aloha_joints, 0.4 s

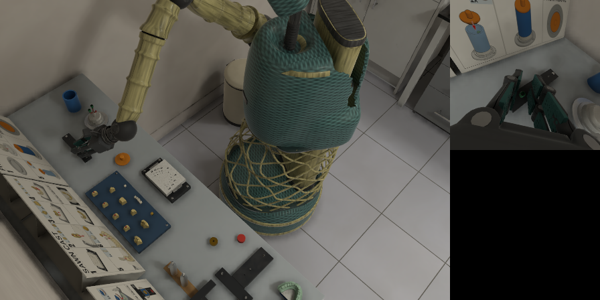R joints 137 -12 34 96 84 49 122, 856 109 48, 75 -24 -61, -31 -95 -1, 22. Torso joints 433. Base. Camera 606 1098 1361, -16 -54 -82, -97 25 3
[2.396, -0.209, 0.589, 1.673, 1.466, 0.849, 2.136, 0.20, 0.433, 0.000, 0.000, 0.000]

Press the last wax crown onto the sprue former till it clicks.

[2.396, -0.209, 0.589, 1.673, 1.466, 0.849, 2.137, 0.07, 0.433, 0.000, 0.000, 0.000]
